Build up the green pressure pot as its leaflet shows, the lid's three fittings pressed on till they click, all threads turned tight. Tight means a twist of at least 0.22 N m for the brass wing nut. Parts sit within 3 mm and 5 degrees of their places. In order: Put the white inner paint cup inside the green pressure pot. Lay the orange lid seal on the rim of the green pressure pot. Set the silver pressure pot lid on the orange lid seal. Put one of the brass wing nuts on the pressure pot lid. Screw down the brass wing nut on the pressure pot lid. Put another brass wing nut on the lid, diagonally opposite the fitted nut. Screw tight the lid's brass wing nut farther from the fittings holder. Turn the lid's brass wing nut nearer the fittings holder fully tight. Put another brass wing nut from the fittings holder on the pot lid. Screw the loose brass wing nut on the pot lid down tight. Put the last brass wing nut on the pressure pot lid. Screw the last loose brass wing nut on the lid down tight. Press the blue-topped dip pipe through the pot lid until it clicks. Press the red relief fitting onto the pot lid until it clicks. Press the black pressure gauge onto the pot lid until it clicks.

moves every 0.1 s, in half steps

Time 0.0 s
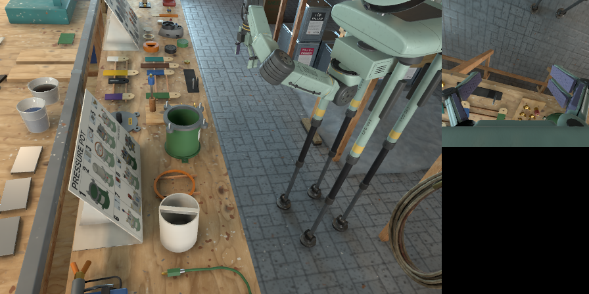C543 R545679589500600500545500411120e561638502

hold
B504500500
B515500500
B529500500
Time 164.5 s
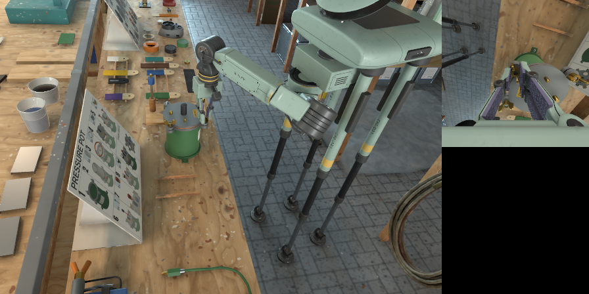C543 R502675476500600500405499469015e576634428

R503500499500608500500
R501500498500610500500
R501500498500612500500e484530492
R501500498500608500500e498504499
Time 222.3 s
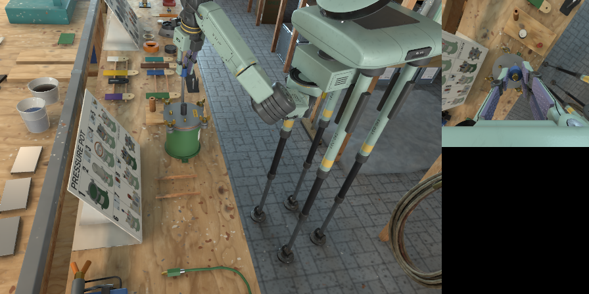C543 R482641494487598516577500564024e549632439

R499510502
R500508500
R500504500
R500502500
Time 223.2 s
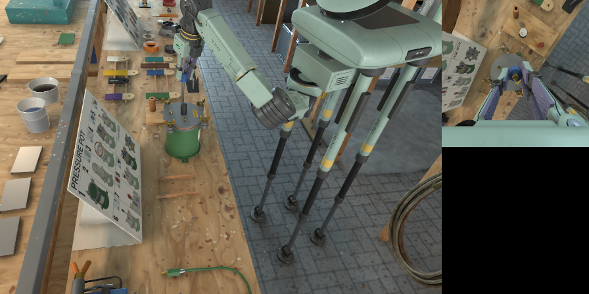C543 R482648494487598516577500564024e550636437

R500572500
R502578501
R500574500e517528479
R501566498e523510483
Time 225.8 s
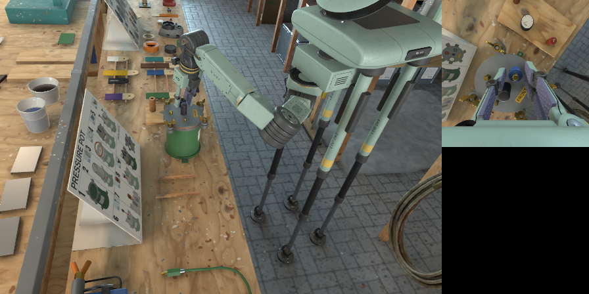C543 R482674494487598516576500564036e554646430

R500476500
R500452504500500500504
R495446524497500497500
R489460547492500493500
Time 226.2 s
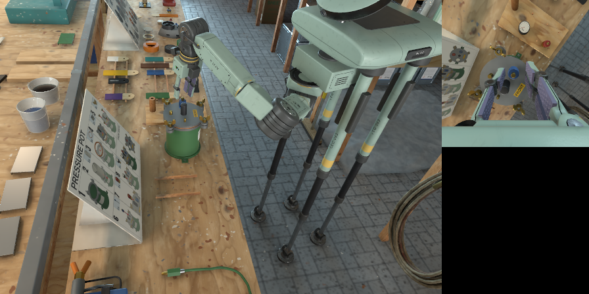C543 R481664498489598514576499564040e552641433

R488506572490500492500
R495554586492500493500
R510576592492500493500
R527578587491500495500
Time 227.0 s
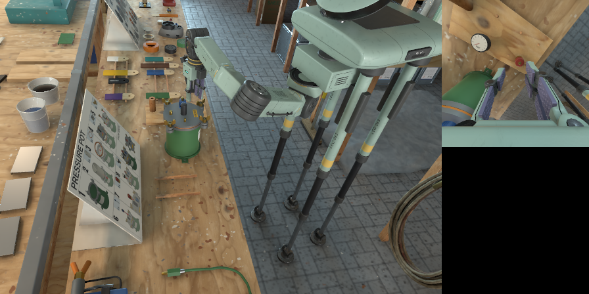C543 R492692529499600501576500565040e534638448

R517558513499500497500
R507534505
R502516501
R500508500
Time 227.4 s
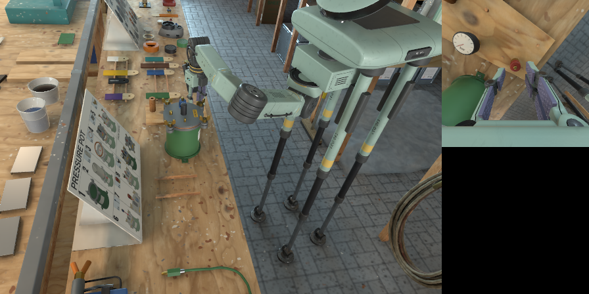C543 R493699531500600501576500565040e532641448

hold
hold
hold
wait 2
R500524500498500499500
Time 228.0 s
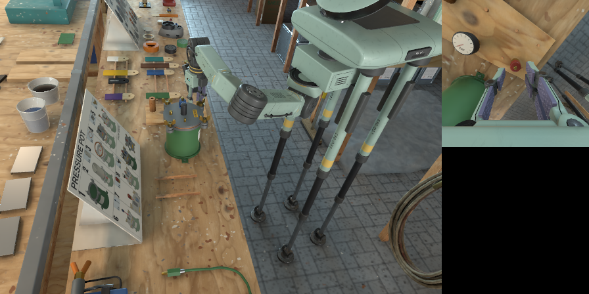C543 R493700530500600501576500565040e532641448

R500546500
R500550500
R500540500
R500522500
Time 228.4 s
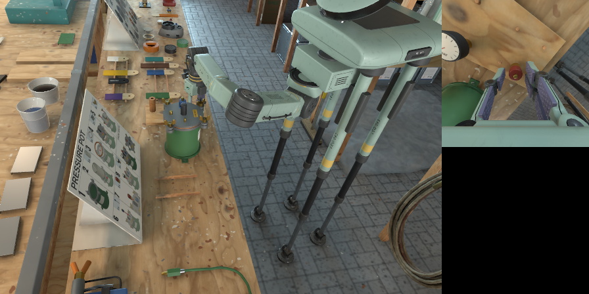C543 R493710531500600500576500565040e530644448

hold
hold
R500498500500500500460
hold
hold
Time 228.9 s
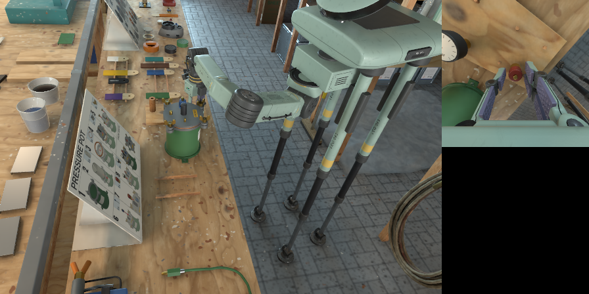C543 R493710531500600500576500565034e530645448

hold
hold
hold
hold
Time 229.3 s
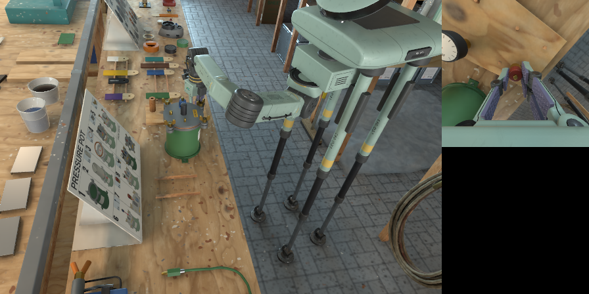C543 R493710531500600500576500565024e530645448

hold
hold
hold
R500478500
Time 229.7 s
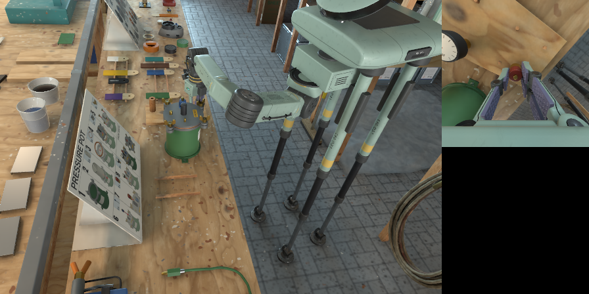C543 R493710531500600500576500565023e530645448

R500450500500496500500
R500416500500486500500e506476507
R500390500498478499500e498484510
R500380500498474499500e503468514
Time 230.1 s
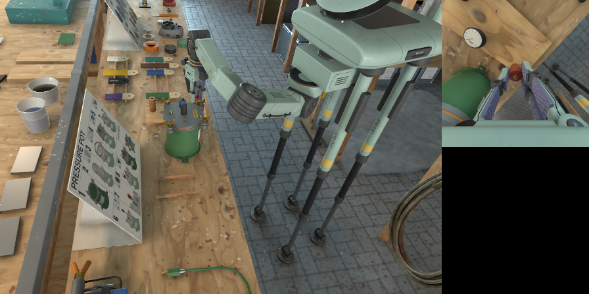C543 R493689530500600500568500573023e531641449

R498378499500472500500
R490378492500470500500
R477386481498468499500
R452422456498468499500
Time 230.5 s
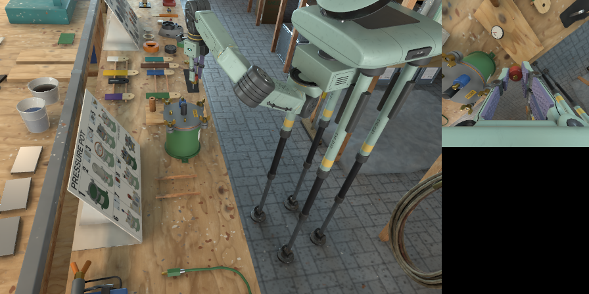C543 R490664527500600500550500587023e535628453

R429458433500468500500
R425484410500468500500
R438498398500470500500
R453500386499470502500
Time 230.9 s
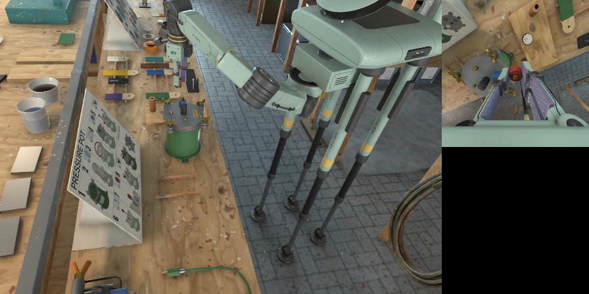C543 R476661510501600501530499595023e538628451

R470502382497472501500
R486506385497474501500
R494512397498476499500
R498516437500486500500
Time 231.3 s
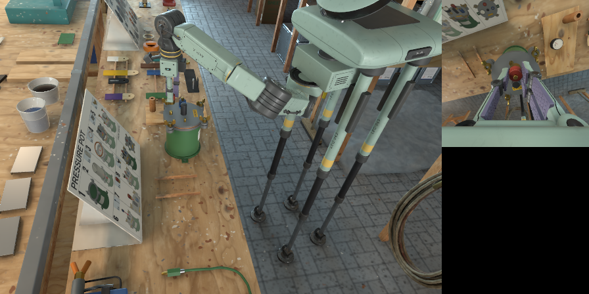C543 R472663484501600500509500600023e546630442

R500516478
R501510498
R499504502
R500502500
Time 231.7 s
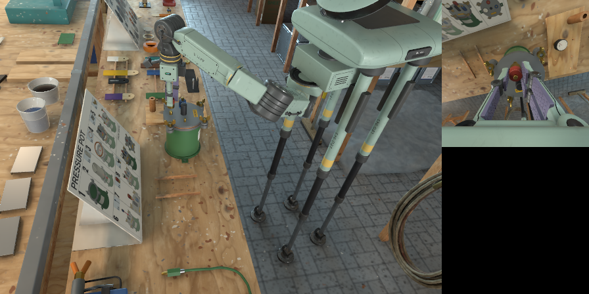C543 R472665483500600500509500600023e547631441

hold
R500500500
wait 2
R500508500
R500516500
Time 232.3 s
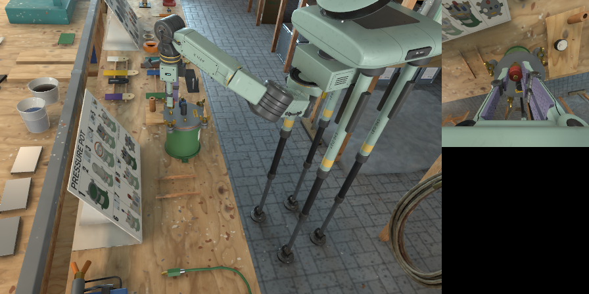C543 R472665483500600500509500600023e547632441

R500520500
R500518500
R500516500
R500514500
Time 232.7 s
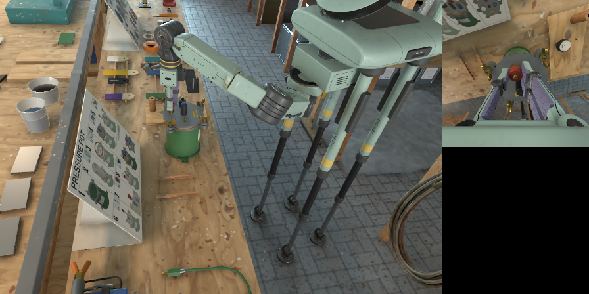C543 R472669483500600500509500600023e547633439

R500510500
R500506500
R500504500
hold
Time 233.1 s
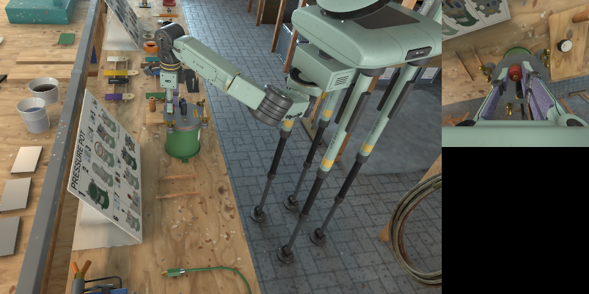C543 R472671483500600500509500600023e548634439

hold
hold
R500506500
R500514500
R500516500
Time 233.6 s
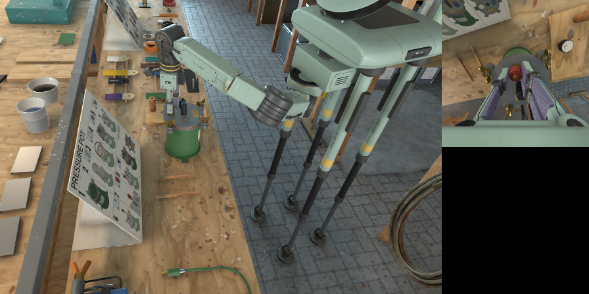C543 R472672483500600500509500600023e548635439

R500518500
R500522500
R500526500
R500528500
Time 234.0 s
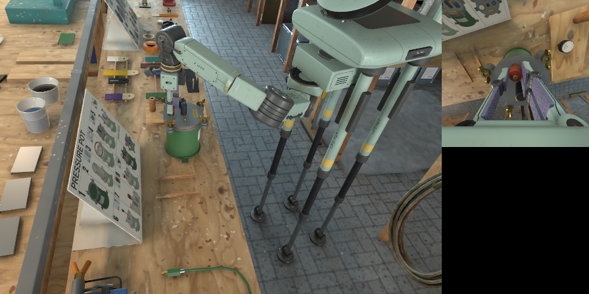C543 R472673483499600500509500600023e548635438

R500524500
R500516500
R500508500
R500500500
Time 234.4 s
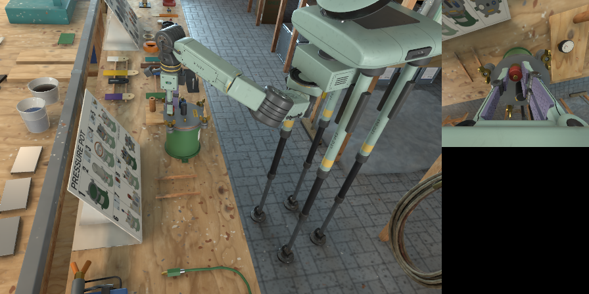C543 R472673483500600500509500600023e548635439

R500492500
hold
hold
R500490500
R500488500
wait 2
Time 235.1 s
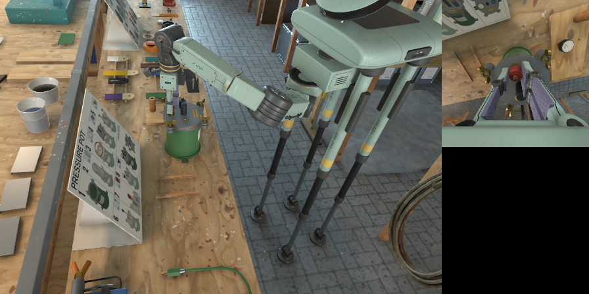C543 R472673483501600500509500600023e548635439

R500494500499500502512
R500498500
R500502500500500500500
R500502500
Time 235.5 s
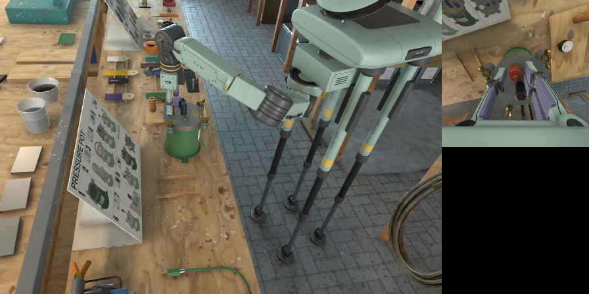C543 R472672483500600500509500600035e548634439

R500478500
R498454506500498500520
R480454531500494500500
R462470561500492500500
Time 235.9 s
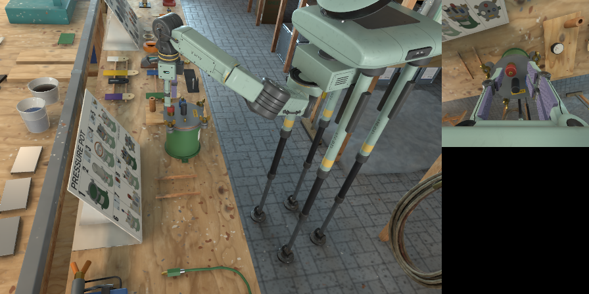C543 R469664487500600500506500600050e545631443

R456490588498490499500
R461504603500488500500
R481508613499488502500
R502514614499486502500e458502548
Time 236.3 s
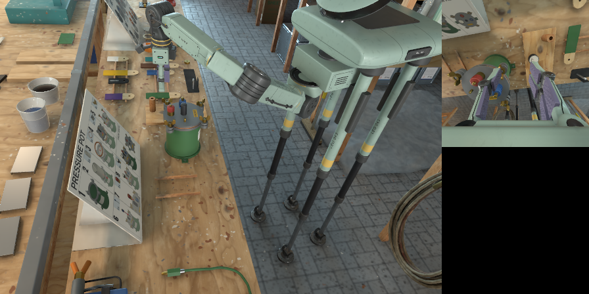C543 R463664510501600499497501600055e533628456

R520532600500486500500e462528526
R525554576502488501500e471534508
R519574546502490501500e483532494
R511588521500490500500e490534486
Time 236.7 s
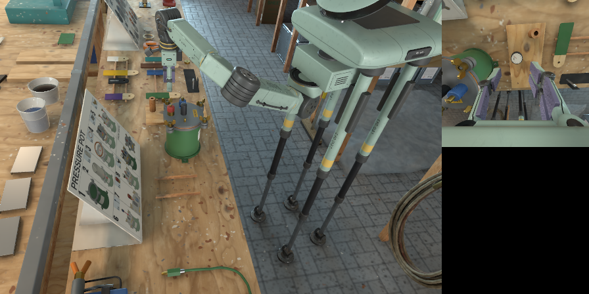C543 R467678525500600499488501599055e526634460

R503596508500492500500e493540480
R500590500502494501500
R501566498502494501500
R500542500
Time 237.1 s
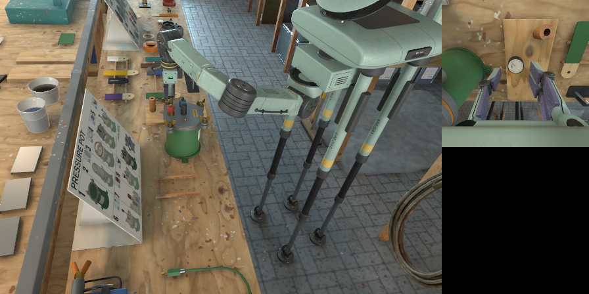C543 R467695525500600500483500598055e525641456

R500520500500498500500
R500510500
R500504500
hold
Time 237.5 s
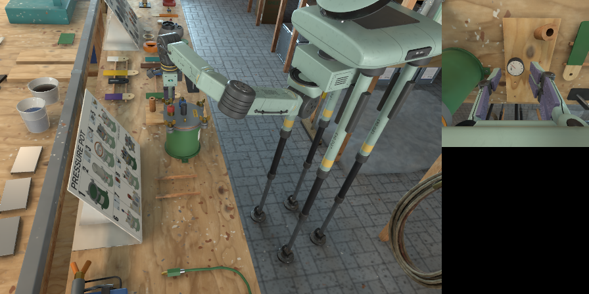C543 R467697525500600500482500598055e524643456

hold
R500500500
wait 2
R502520501
R503538499502500501500
R501542498
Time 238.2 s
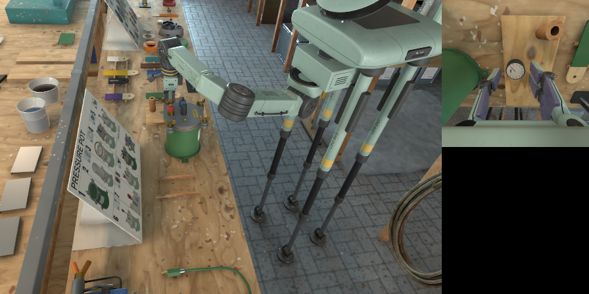C543 R468702525500600500482500598055e524644455

R500534500
R499520502
R500506500
hold
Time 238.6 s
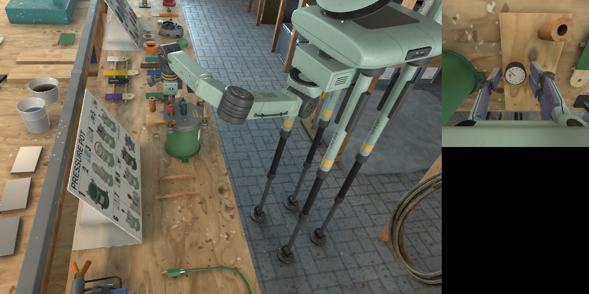C543 R468706525500600500482500598055e524647454

R500498500500500500460
R500500500500500500460
R500500500500500500460
R500500500500500500460
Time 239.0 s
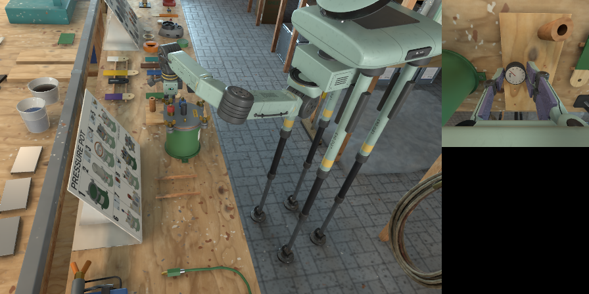C543 R468706525500600500482500598039e524647454

R500500500500500500460
R500500500500500500490
R500500500500500500490
R500500500500500500490
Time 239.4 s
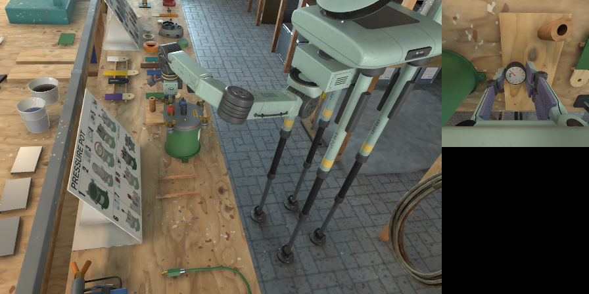C543 R468706525500600500482500598038e524647454

hold
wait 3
R500476500500496500500
R500446500500490500500
R501412498500472500500
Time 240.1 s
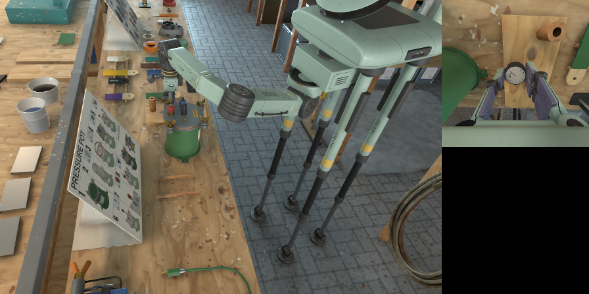C543 R467700525500600500479500598038e525644455

R500386500500454500500
R500372500500448500500e506454524
R501374496498446499500e504464523
R506382479498440499500
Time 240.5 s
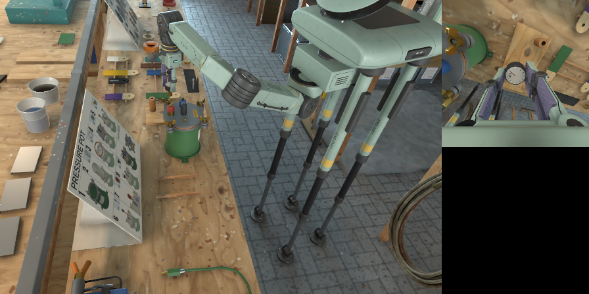C543 R468674525500600500444499583038e527633459

R514392458498436499500e530456501
R526416426500434500500e539478470
R534450399501438498500e558486447
R537472386501442498500e572486440
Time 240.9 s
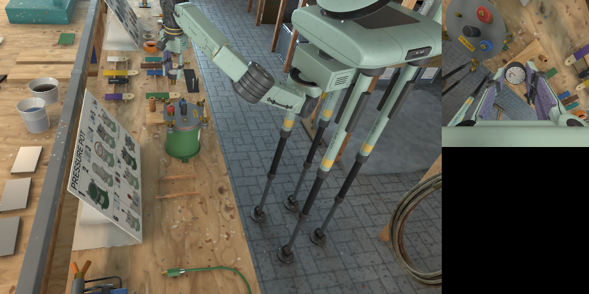C543 R473655510499600500412499547038e537626453

R541482381498444499500e578488440
R542486379498446499500
R541492387501448498500
R534514399501448498500
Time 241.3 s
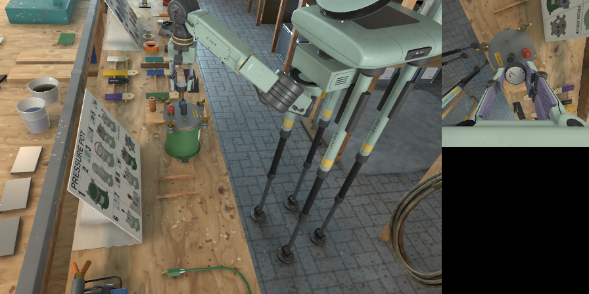C543 R482652484499600500400499507038e555624441

R526536426499456497500
R514540458498470499500
R503530486500486500500
R501518498500494500500
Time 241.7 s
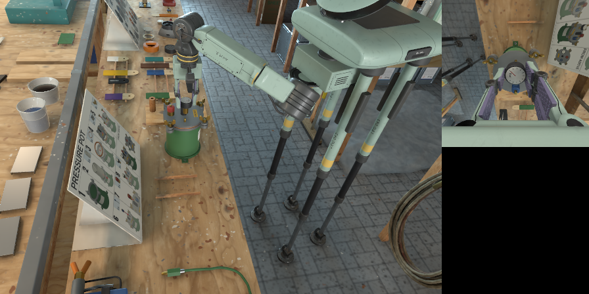C543 R486659474500600500401500483038e563626436

R500508500
hold
R500502500
hold
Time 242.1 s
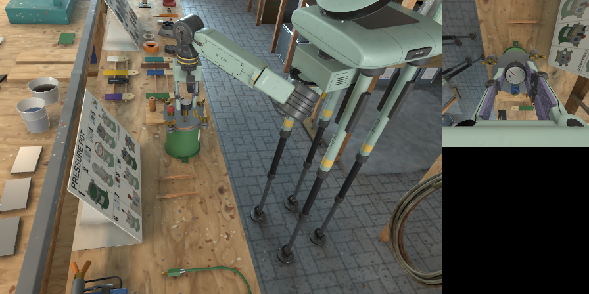C543 R486660474500600500402500482038e563626436

hold
hold
R500506500
R498516499498498499500
R498520499
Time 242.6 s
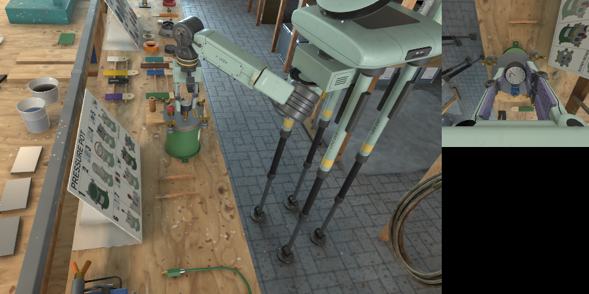C543 R485662474500600500402500482038e563626435

R499518502
R499516502
R500514500
R500510500
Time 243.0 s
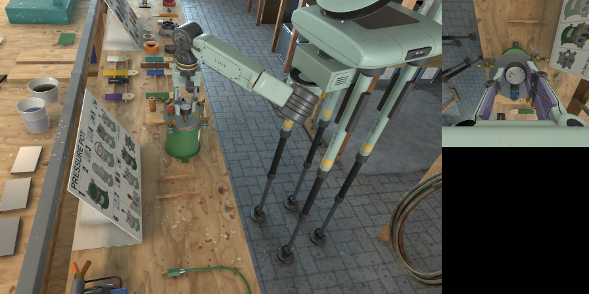C543 R485666474500600499402500481038e563628435

R500506500
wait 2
R500500500
hold
R500502500
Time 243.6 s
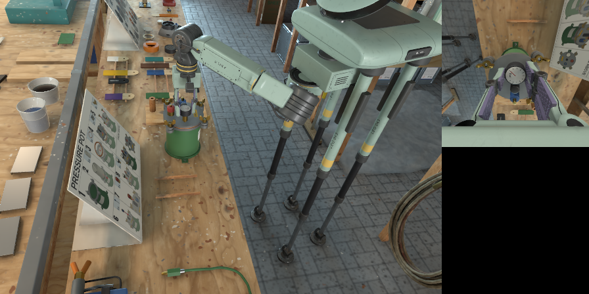C543 R485667474500600499402500481038e563628434

R500508500
R500514500
R500514500e498514493
R500516500e498514493
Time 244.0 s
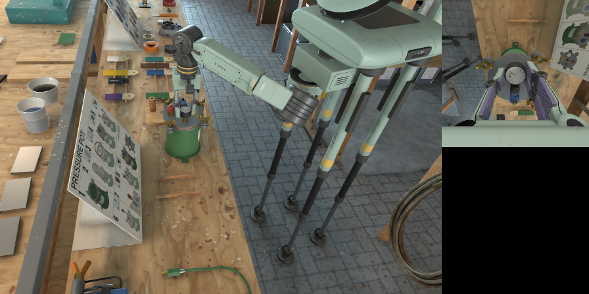C543 R485668474499600499402499481038e563629434

R500520500
R500524500
R500524500
R500522500
R500514500
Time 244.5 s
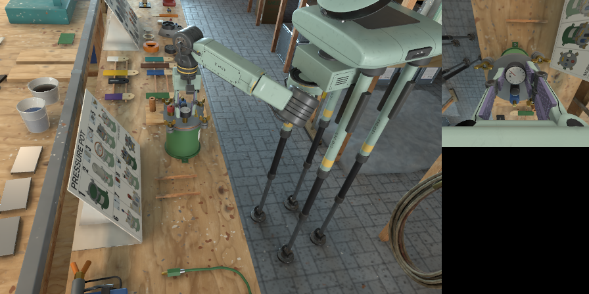C543 R485668474499600499402499481038e563630434

R500504500
R500496500
R500490500
R500488500
hold
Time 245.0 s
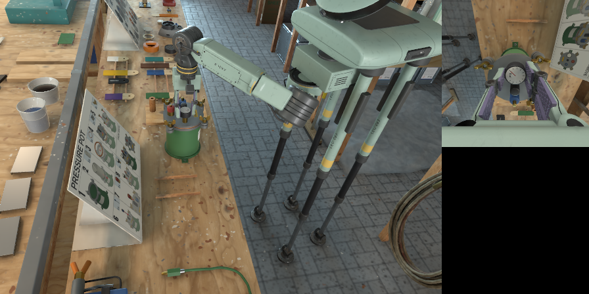C543 R485668474500600499402499481038e564629434

hold
R500494500500500500512
R500498500
R500500500
R500500500
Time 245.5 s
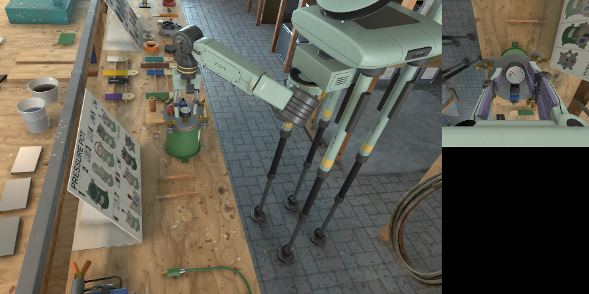C543 R485668474499600499402499481050e563629434

R500484500
R502464501
R504450501
R507442503500500500530
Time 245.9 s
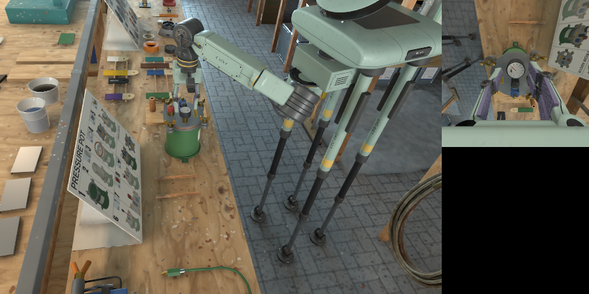C543 R486661474499600499402499481050e563626436

R519444507
R531448509
R529462509
R519478507
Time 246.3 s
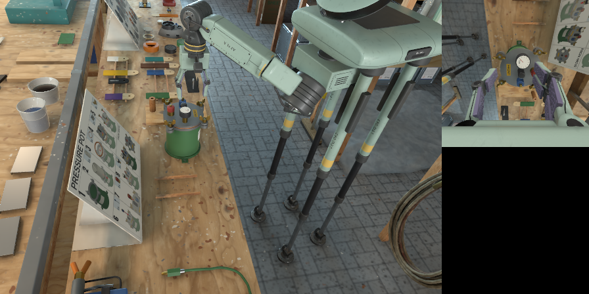C543 R490651475499600499402499481070e567621438

R509488504
R506494500
hold
hold
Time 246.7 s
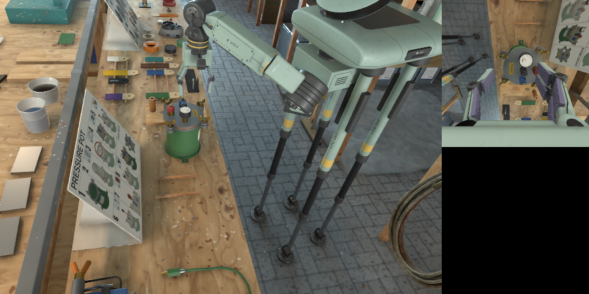C543 R492648476499600499402499481080e568620438

hold
hold
hold
hold
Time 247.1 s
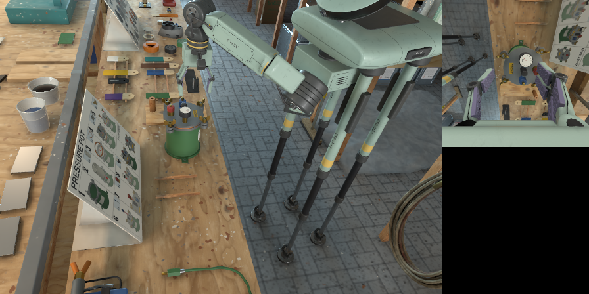C543 R492648476499600499402499481080e568620438

hold
hold
hold
hold
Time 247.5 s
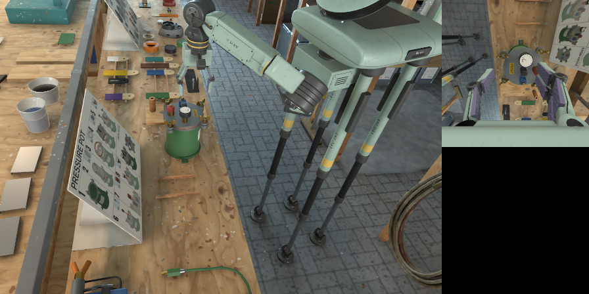C543 R492648476499600499402499481080e568620438

done
